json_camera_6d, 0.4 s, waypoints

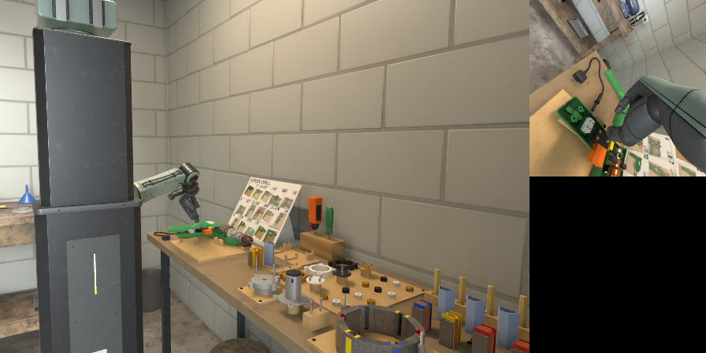R -315 183 1622, 31 88 35, -54 -14 83, 18, tips 20 30 148, 20 82 150, 8 52 89, -13 48 80. Base. Camera 431, 1 -100 -9
{"arm": {"position": [-0.315, 0.183, 1.622], "rotation": [-0.784, 0.444, -0.433, -0.538, -0.140, 0.831], "gripper": 0.018, "thumb": [0.020, 0.030, 0.148], "index": [0.020, 0.082, 0.150], "middle": [0.008, 0.052, 0.089], "ring": [-0.013, 0.048, 0.080]}, "base": [0.000, 0.000, 0.000]}

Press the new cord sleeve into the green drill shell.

{"arm": {"position": [-0.329, 0.172, 1.637], "rotation": [-0.784, 0.444, -0.433, -0.539, -0.142, 0.830], "gripper": 0.018, "thumb": [0.020, 0.030, 0.148], "index": [0.020, 0.082, 0.150], "middle": [0.008, 0.052, 0.089], "ring": [-0.013, 0.048, 0.079]}, "base": [0.000, 0.000, 0.000]}
